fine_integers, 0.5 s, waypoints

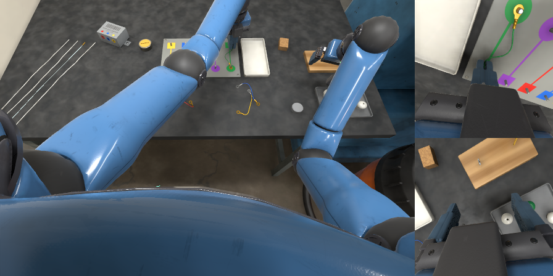R 629 -291 105, 51 -7 -86, -14 -99 0, 94. L 734 30 40, 10 0 -99, -41 91 -4, 3. Camera 89 10 603, 39 7 -92, 17 -98 0
62935,-29087,10533,29879,-2049,8243,9400,73432,2962,4039,-6344,29764,-369,337

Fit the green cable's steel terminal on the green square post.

62931,-29105,10524,29879,-2051,8243,9400,73732,3066,2714,-6431,29796,-11,0
